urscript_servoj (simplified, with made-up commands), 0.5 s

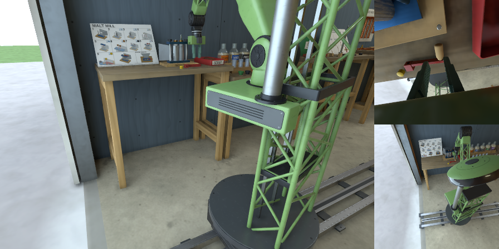R joints 19 38 109 0 39 -9, 748 -242 855, -9 4 -100, -19 -98 -2, 32. Torso joints 560. Base. Camera -367 773 1018, 70 -59 -40, -64 -77 1
servoj([0.3397, 0.6638, 1.8990, 0.0077, 0.6723, -0.1533])
rq_move(177)
set_torso([0.560])
set_base([0.000, 0.000, 0.0000])

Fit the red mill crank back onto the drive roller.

servoj([0.3502, 0.6938, 1.8917, 0.0045, 0.6570, -0.0061])
rq_move(170)
set_base([0.000, 0.000, 0.0001])
